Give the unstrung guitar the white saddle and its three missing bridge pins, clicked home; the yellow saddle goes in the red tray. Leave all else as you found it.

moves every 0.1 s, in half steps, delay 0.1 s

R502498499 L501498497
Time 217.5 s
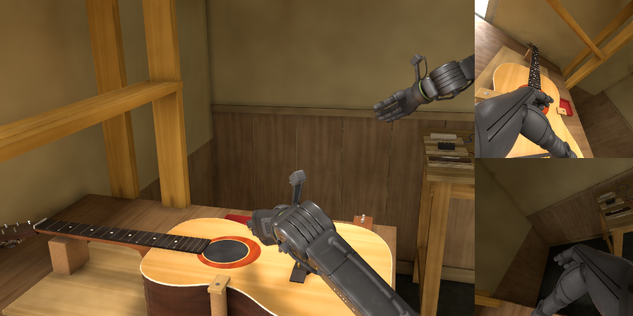C518 R593569560410542513529534589081t513490603i518589604m503590605r489590602l476588586e696525546 L518592450538524589590471469081t513510603i518411604m503411605r489410602l476412586e575612362

hold
Ri501500500r500491501l500498501
Rm501500500r500464495l502480506
Ri502500500m502500500r502446473l505455497
Rr502456456l506448473
Rl504466460
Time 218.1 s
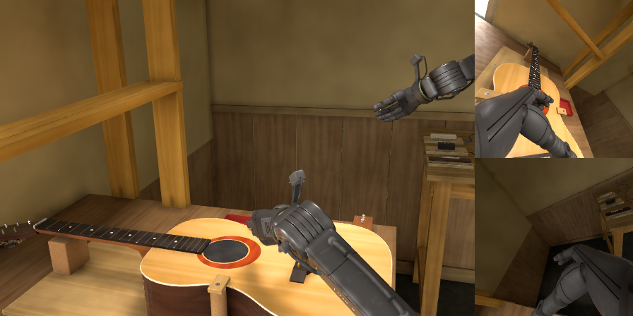C518 R593569560410542513529534589081t513490603i519589604m504590605r489554597l478567591e696525545 L518592450538524589590470469081t513510603i518411604m503411605r489410602l476412586e575612362

hold
Rl500500487
Rr500500498l501500498
Rr500500498l500500498e502524512
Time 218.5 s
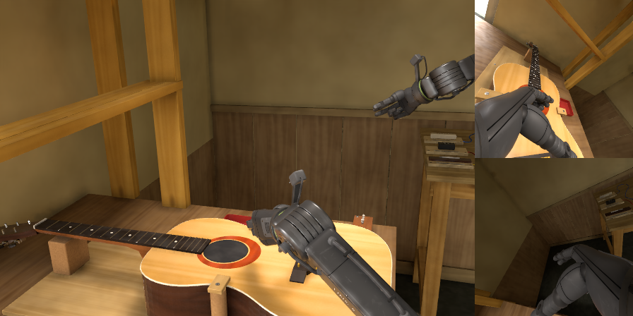C518 R593569560410542513529534589081t513489603i520589604m505590605r491533559l482532552e696525545 L518592450538524589590470469081t513510603i518411604m503411605r489410602l476412586e575612362

Re505562530
Rr500500498e505594541
R504500499e503606541
Re495604535
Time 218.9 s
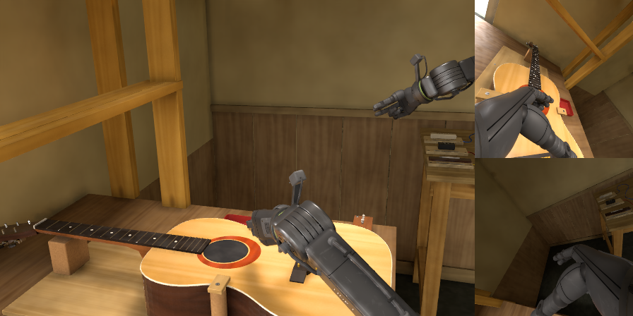C518 R593568560410542513529534589081t513489603i520589604m505590605r491533557l482532551e697533549 L518592450538524589590470469081t513510603i518411604m503411605r489410602l476412586e575612362

Rr500500499e490594528
Re488576521
Rt500501500i500497501m500499500r500501499e486562515
R498512513492500501500t500506501i500491501m500493500 L494498487499506509500
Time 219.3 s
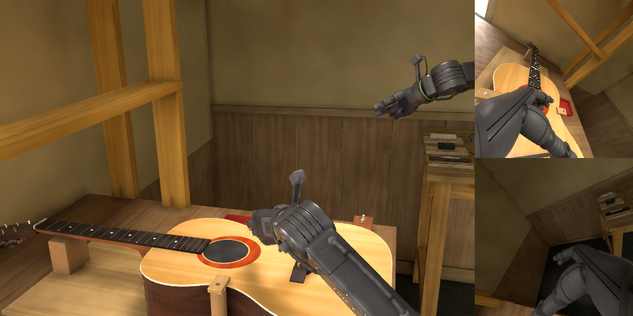C518 R593569560410542513529534589081t513489603i520589604m505590605r491533556l482532550e696549554 L518592450538524589590470469081t513510603i518411604m503411605r489410602l476412586e575612362

R496532535477502501500t500511501i500486501m500488500 L483498472496516520500
R486554540465498501500t500515501i500488500m500488500 L473496460493524530500
R471568526461492498500t500513500i500490500m500488500 L468494453491528532500
R450574501463484497500t500512500i500489500m500488500 L468494453492530534500e470462493
